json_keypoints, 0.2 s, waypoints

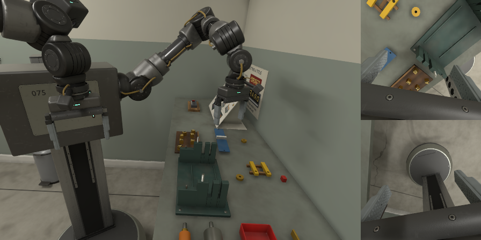R 316 31 252, 0 0 -100, 0 -100 0, 110. L 369 515 246, 0 0 -100, 0 -100 0, 110. Base. Camera 827 31 517, -79 47 -41, 50 87 4
{"right": {"points": [316.6, 31.0, 372.3, 316.4, 95.9, 252.3, 316.4, -34.1, 252.4]}, "left": {"points": [369.0, 515.2, 366.4, 368.8, 450.1, 246.5, 368.9, 580.1, 246.4]}, "base": [0.0, 0.0, 0.000]}

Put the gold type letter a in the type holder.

{"right": {"points": [315.5, 30.8, 372.6, 315.4, 95.8, 252.6, 315.4, -34.2, 252.7]}, "left": {"points": [367.8, 515.0, 366.9, 367.8, 449.9, 246.9, 367.8, 579.9, 246.9]}, "base": [-59.6, -0.4, 0.011]}
